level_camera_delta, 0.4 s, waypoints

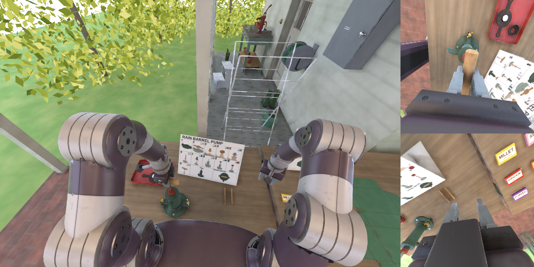R 333 689 340, 0 100 1, 87 0 -49, 46. L -155 642 307, 0 100 0, 10 0 100, 23. Base. Camera 964, 0 72 69, 100 0 0

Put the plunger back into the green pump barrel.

R500500500 L501531500500500500478 B500500500
